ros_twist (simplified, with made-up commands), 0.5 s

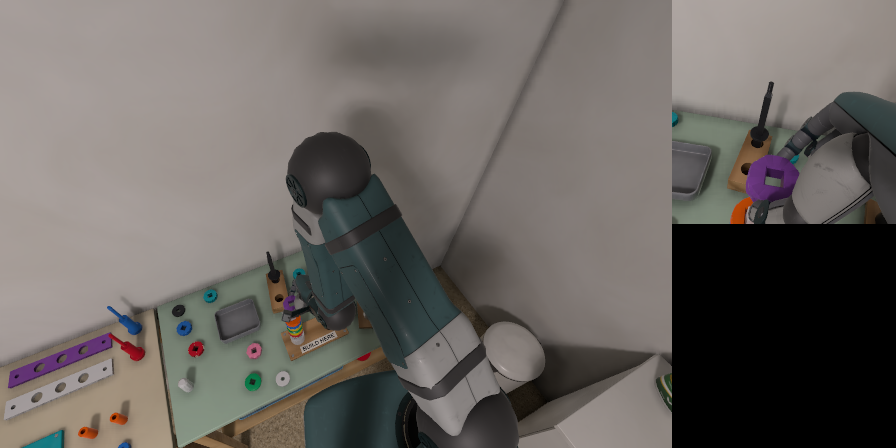R 405 231 251, 1 44 -90, 100 -2 0, 26, tips 15 19 124, 15 74 125, 7 45 64. Base. Camera 14 164 1055, 62 -8 -78, -12 -99 0

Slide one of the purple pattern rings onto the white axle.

twist: {linear: {x: -0.007, y: 0.005, z: -0.025}, angular: {x: -0.01, y: -0.01, z: 0.03}}
gripper: {position: 0.010}
thumb: {thumb_x: 0.000, thumb_y: 0.000, thumb_z: 0.000}
index: {index_x: 0.000, index_y: 0.000, index_z: 0.000}
middle: {middle_x: 0.000, middle_y: 0.000, middle_z: 0.000}
cmd_vel: {linear: {x: 0.000, y: 0.000}, angular: {z: 0.000}}
